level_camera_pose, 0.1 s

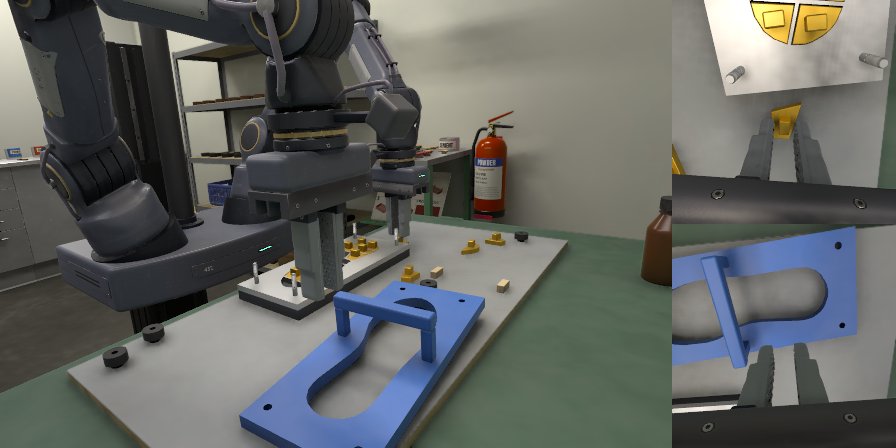R -21 147 355, 1 100 0, -63 0 -77, 17. L 108 217 761, 0 100 0, -64 0 77, 17. Base. Camera 266, -2 25 97, 100 6 0
R495537339501600500437500423017 L527554440500600500436500577017 B500500500

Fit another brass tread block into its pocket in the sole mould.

L527557440500600500436500577017
